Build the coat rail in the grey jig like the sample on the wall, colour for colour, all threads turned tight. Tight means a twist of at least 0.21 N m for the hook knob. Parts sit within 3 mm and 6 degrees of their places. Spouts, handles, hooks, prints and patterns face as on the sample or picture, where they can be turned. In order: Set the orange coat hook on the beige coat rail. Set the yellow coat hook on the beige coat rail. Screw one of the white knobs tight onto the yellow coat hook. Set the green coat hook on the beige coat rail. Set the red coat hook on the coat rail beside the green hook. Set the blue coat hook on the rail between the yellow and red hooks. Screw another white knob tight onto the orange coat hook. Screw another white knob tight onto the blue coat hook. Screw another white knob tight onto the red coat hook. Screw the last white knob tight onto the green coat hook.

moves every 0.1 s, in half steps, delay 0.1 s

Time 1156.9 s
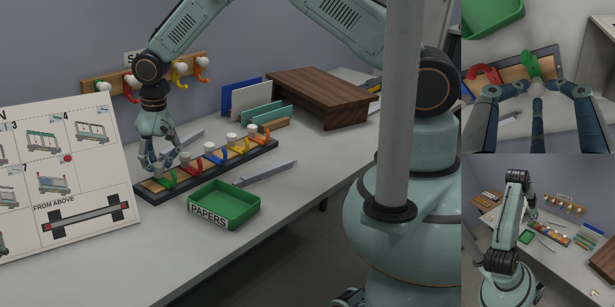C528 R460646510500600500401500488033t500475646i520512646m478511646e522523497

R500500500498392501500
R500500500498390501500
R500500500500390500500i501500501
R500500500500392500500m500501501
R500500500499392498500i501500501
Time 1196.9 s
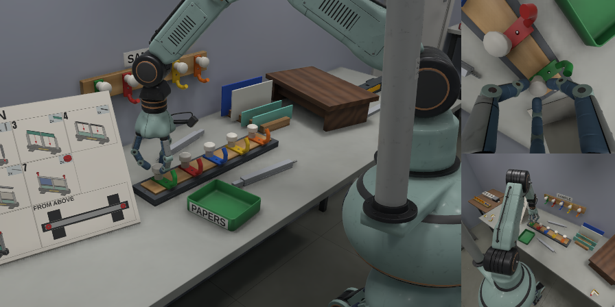C528 R460647510500600500472500404033t500475646i522512646m479510646e522524497

R500502500500394500500
R500504500500402500500m499501501
R500504500499438498500
R500500500500476500500
Rm500501500
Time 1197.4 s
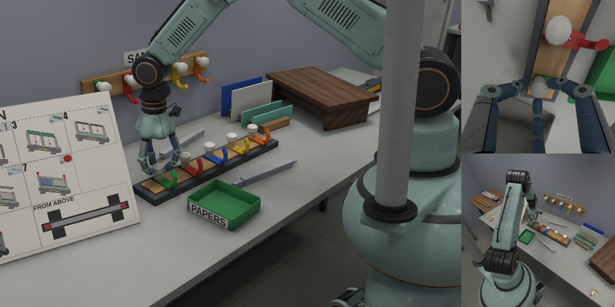C528 R460647510500600500554500416036t500474646i523512646m477512646e521525497

R500500500m500501500
Rt500504500i496499500m504498500
R500502500m504498500
R500502500t500504500m504498500
R500502500500504500500t500504500i501501500m504498500
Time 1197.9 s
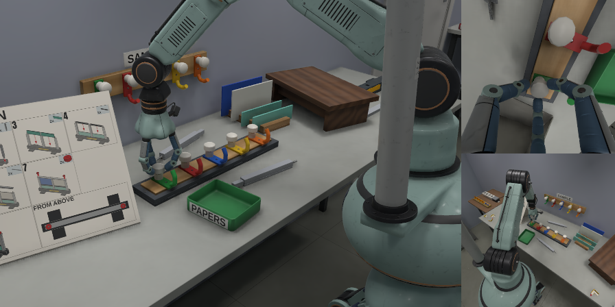C528 R460647510500600500556500417033t500476646i522512646m479512646e521524497

R500502500500512500500t500504500m504498500
R500502500500536500500t500499500m504498500
R500502500500564500500t500505498i491495497m508496496
R500502500500588500500t500513494i482490492m515491491
R500500500500602500500m514490491
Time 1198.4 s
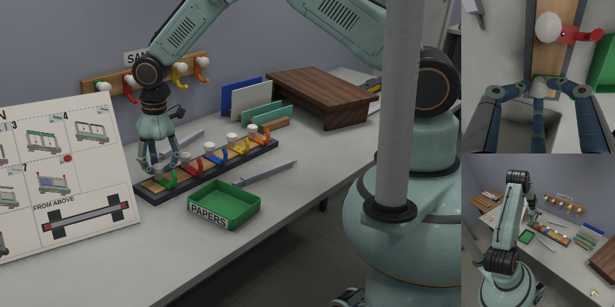C528 R460648510500600500532500405028t500479646i522512646m484510647e521525497

R500500500500606500500t500515493i482490491m515490491
R500500500502610499500t500517492i481489490m517489490
R502500499502610499500t500519491i479488489m519488488
R500500497500606500500
R500500497500594500500t500518491
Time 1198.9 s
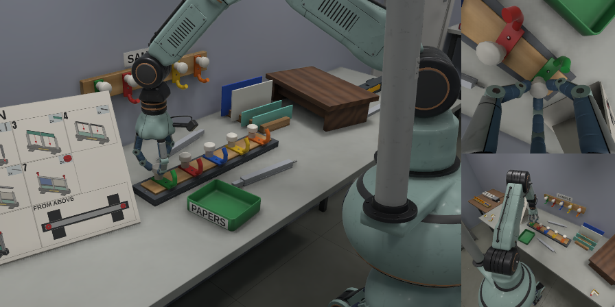C528 R460648511500600500438501422025t500479646i520511646m484509646e521525497

R499500496500580500500i480488489
R498500497500568500500
R498500497500560500500
R498500494501550502500m517487488
R498500494501540502500
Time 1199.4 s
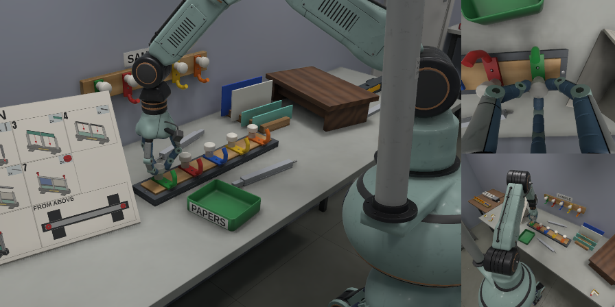C528 R460648511501600500402500482025t500479646i521509646m486510646e521525497

R497500495500524500500i478492489m516484488
hold
hold
R497500495500514500500i477494490m515483489
R495500493500524500500
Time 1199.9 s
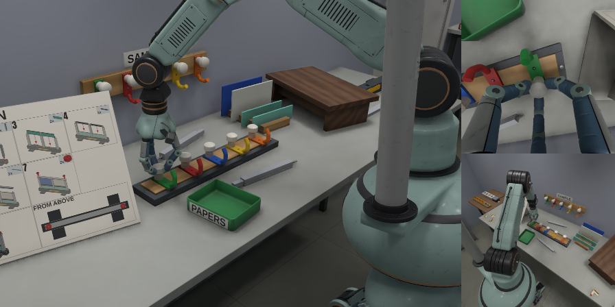C528 R460648511501600500400501501025t500479646i521508646m486510645e521525497

R495500493500520503500i477494489m514482488
hold
R497500495500502500500
hold
Ri477495489m514482488
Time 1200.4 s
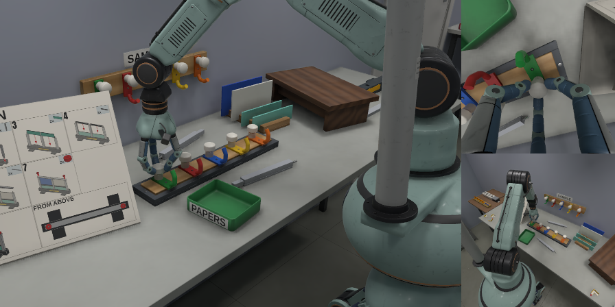C528 R460648511500600500401500513025t500479646i521508646m485509646e521525497

R497500495500504503500
R497500495501514502500
R497500495500524500500i477496489m514481488
R497500495500520500500
hold
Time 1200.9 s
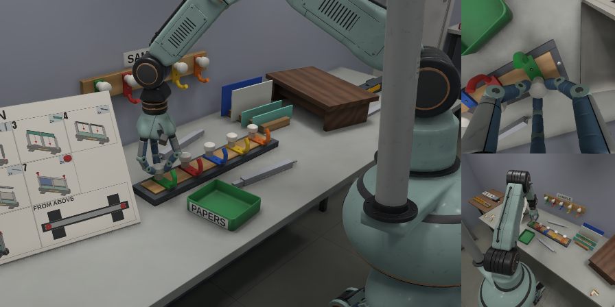C528 R460648511500600500402500521025t500479646i520508645m484508646e521525497

hold
R497500495498520501500
R497500495498536501500
R497500495500530500500
Rt500519490i477497490m514481488
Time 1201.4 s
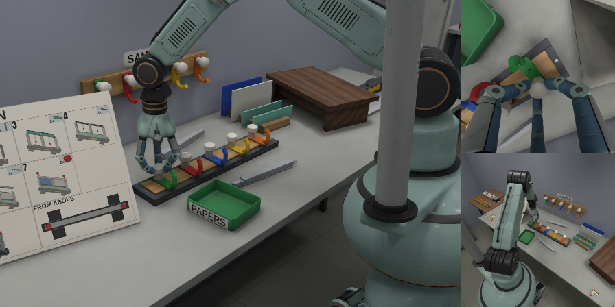C528 R460648511500600500407500536025t500479646i521508645m484508646e521525497

hold
hold
R494500495501524502500
R494500495501544502500i477498490m514480488
R495500496498534501500
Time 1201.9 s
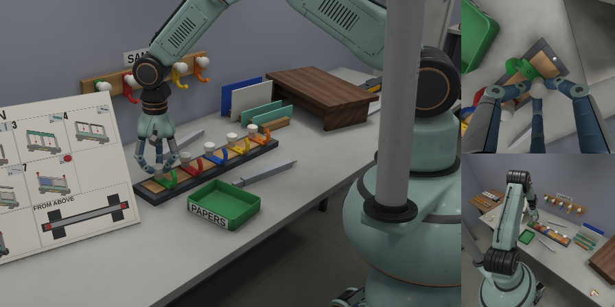C528 R460648511501600500411500546025t500479646i521508645m484508646e521525497

R496500498498516501500i478500491m515478487
hold
Rt500519491m519485487
Rt500515493i478495490m519501493
R498502504i481486488m510510501
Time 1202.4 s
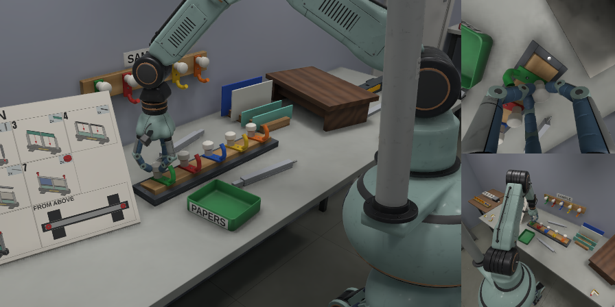C528 R460648510500600500420500559016t500489642i515514645m488489638e521525497

Rt500508497i482486490m516506496
Rt500504499i491493496m506500498
Rt500500499i500501500m500499499
Rt500498499i501502499m498501499
Rt500496500i503503500m496503500
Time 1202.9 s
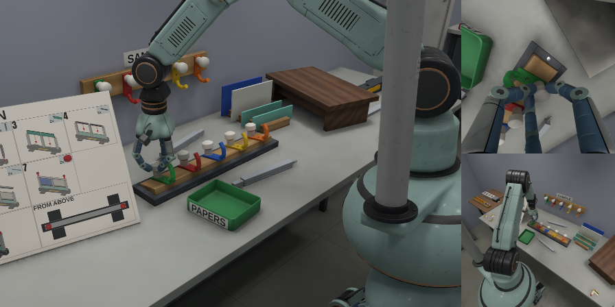C528 R460647510500600499420500560017t500488643i515514646m488489639e521525497

Rt500490501i507504500m490512503
Rt500486503i510502501m488521507
Rt500485504i506499501m486524508
Rt500491503i502497501m489521506
R500500500500484500500t500498502m497513503
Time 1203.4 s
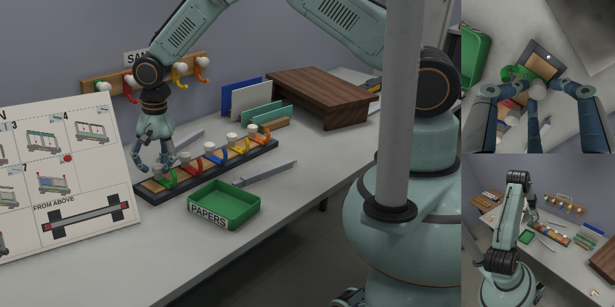C528 R460648510500600500420500560039t500473645i525517646m475506644e521525497

R500500500500462500500t500502500m503503501
R500500500500448500500m505498500
R500500500500444500500
R500500500500458500500
hold
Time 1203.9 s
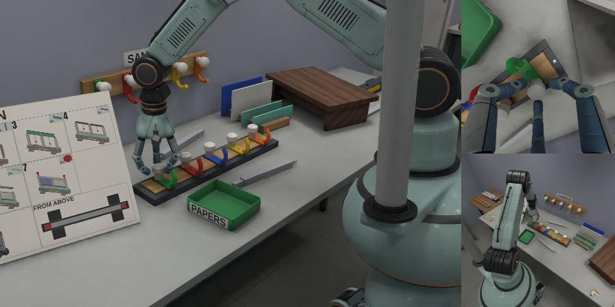C528 R460648510500600500404500529042t500472646i524514647m474515647e521525497

R500500500500496500500m501500500
hold
Rt500499500i502500500m499501500
R500492500t500490500i509505500m492505500
R500480500
R500458500
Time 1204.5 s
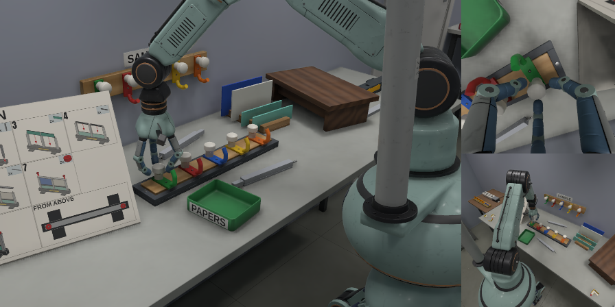C528 R460647510500600500402500521046t500469647i527515647m473516647e521524497

R500432500
R509410496505500514500
R524398493509500533500
R538400488512500541500
R545416488510500539500
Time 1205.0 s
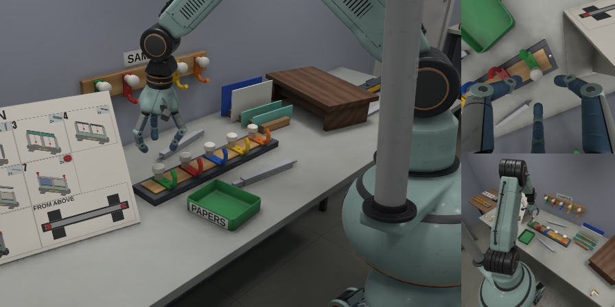C528 R461628510488599503403488521061t500462646i533519647m467519647e533509494

R538440488508500529500
R524462493503500515500
R511482495
hold
R500500500
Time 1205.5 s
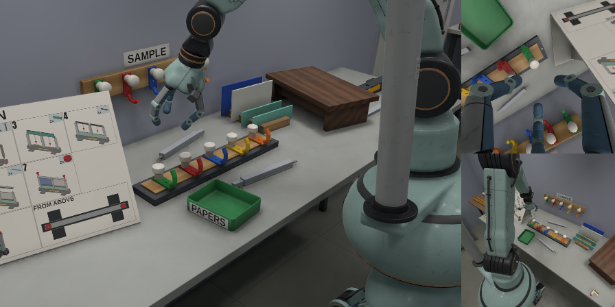C528 R469613507466594509408465520061t500462646i533519647m467519647e552494489

hold
R500500500
hold
hold
hold
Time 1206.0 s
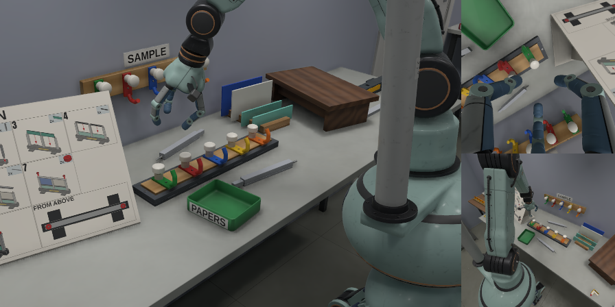C528 R469613507467594509408466520061t500462646i533519647m467519647e552494489

hold
hold
hold
hold
hold
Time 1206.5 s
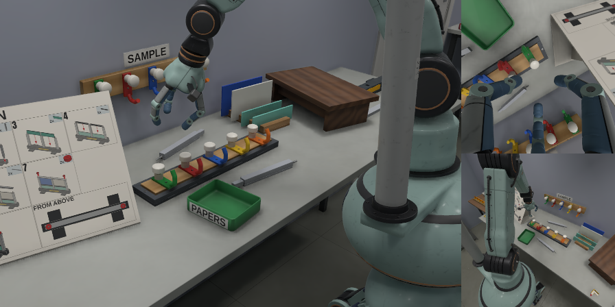C528 R469613507467594509408466520061t500462646i533519647m467519647e552494489

done
